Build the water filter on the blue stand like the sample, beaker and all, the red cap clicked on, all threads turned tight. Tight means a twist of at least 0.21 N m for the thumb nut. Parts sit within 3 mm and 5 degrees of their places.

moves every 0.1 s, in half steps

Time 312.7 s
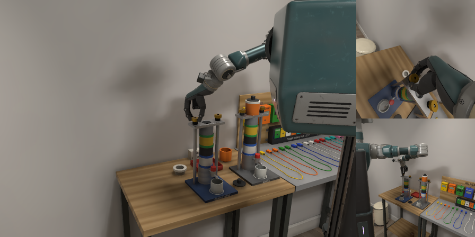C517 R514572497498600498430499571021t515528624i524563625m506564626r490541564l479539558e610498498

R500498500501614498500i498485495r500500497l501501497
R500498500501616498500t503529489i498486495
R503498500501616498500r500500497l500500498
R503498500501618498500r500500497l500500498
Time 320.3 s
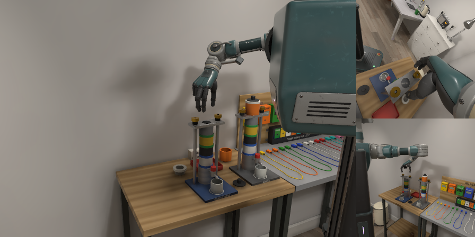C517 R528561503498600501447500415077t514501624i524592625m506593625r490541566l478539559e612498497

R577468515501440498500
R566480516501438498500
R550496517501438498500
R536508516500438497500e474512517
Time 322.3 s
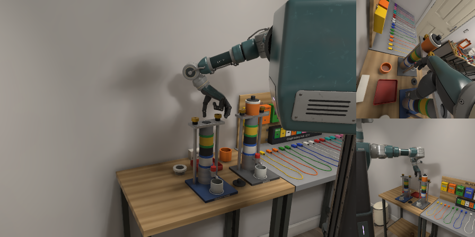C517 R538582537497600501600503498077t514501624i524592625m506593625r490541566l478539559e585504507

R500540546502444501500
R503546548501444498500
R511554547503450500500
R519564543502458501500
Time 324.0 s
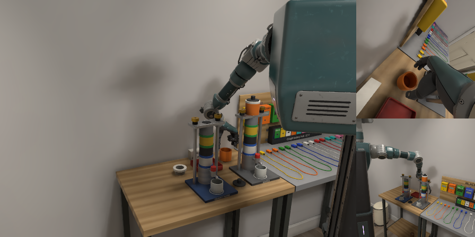C517 R556626559497600500590503544077t514501624i524592625m506593625r490541566l478539559e575516508

hold
R500514497
R498530496
R498538496
R501532496
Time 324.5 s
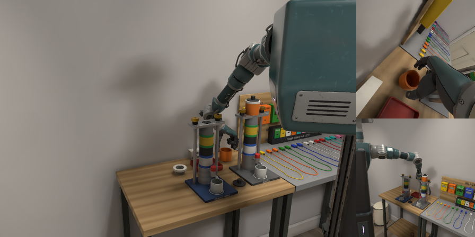C517 R555632559497600500590503544077t514501624i524592625m506593625r490541566l478539559e572520507

R502518497500500503500
hold
hold
hold
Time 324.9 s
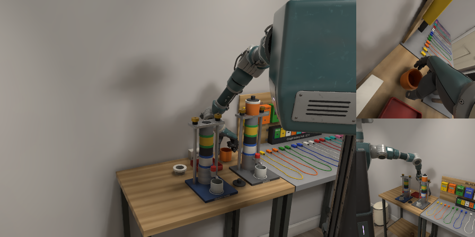C517 R556634558495600500590504544077t514501624i524592625m506593625r490541566l478539559e571521507

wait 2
Rt501503500i500497500m500497500
Rt501505500i500494500m500495500
Rt500505500
Rt500505500i500494500m500495500
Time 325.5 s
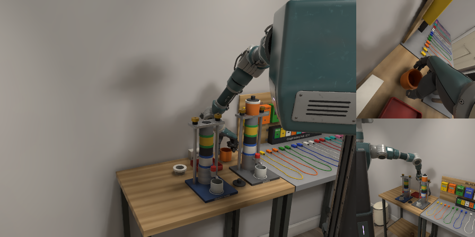C517 R555634559495600500590504544068t515505624i524587625m506588625r490541566l478539559e571521507

Rt500505500i500494500m500495500
Rt500505500i500495500m500495500
Rt500505500i500495500m500495500
Rt500505500i500495500m500495500
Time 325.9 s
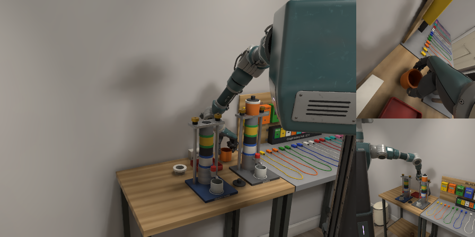C517 R555634559495600500590504544057t515510624i524581625m506583625r490541566l478539559e571521507

Rt500499500i500499500m500495500
Rt500499500m500495500
Rt501510500i499496500m500497499r500500499
Rt501522498i499491499m500493498r500500497l501500498
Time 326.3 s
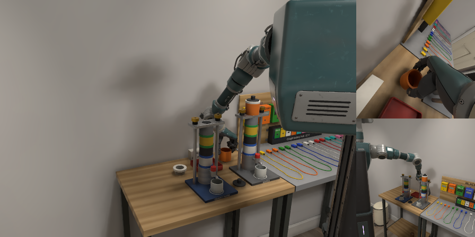C517 R555634559495600500590504544055t515509624i524580625m506579626r490541566l478539559e571521507

Rt502530495i499487498m500490497
R501488496t501527495m500488497r500500497l501501497
R501476496t502527495i499485498m500486497r500500497
R500456497l501500498
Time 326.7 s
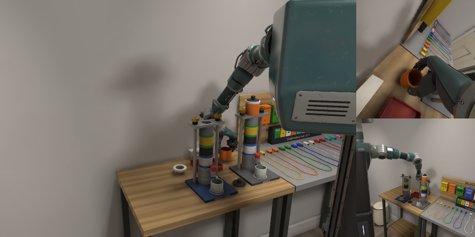C517 R555632558495600500590504544052t515513624i524579625m506580625r490541562l479540556e572520507

R498438496r500500497l500500498
R495418493
R493404492m500487497r500501497l500500498
R493400492
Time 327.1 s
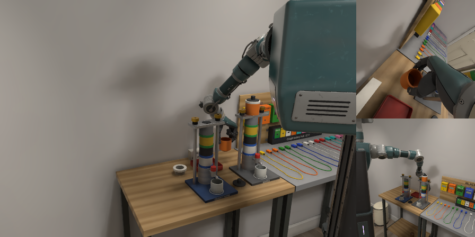C517 R554617558495600500590504544052t515512625i524579625m506579625r490541559l479540554e581511508

R493402492r500501498l500501498
R492404491
R489402491r499501498
R484398485500498497500
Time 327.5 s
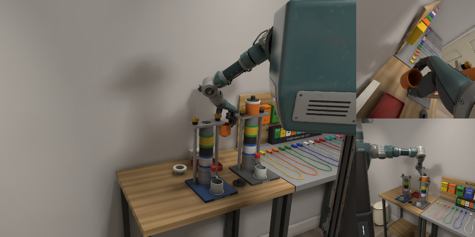C517 R553597557495600501589504544052t515512625i524579625m506579625r490542557l478541552e590503506

R479398475500496497500r500501499l500501499
R470404461500494500500e532492492
R460414448500492500500
R449424432500488500500
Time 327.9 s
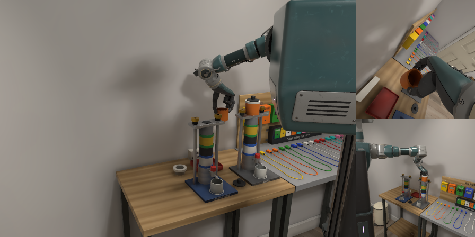C517 R547578550496600501588503548052t515513625i524579625m506579625r490542556l478542551e597500504

R445432421500480500500
R447436418500470500500
R455434421500460500500
R464436426497454500500
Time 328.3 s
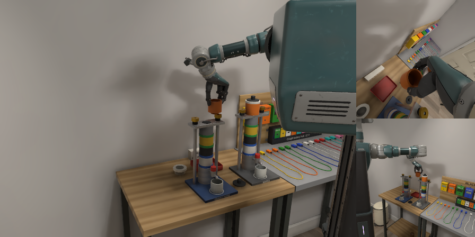C517 R537564535497600501577502564052t515512625i524579625m506579625r490542556l478542551e599499503

R471442424497450500500
R474458416500454500500
R474472411500460500500
R476488417500470500500
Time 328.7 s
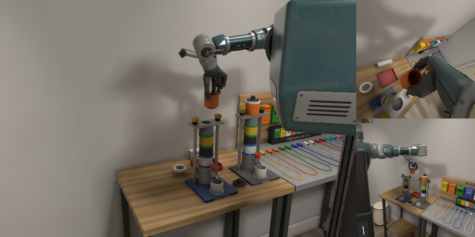C517 R532555518497600501552501585052t515513625i524579625m506579625r490542556l478542551e602498502

R479500430498480499500
R482512448497490500500t503527495i498485498
R486522463499496502500
R488528473500498500500
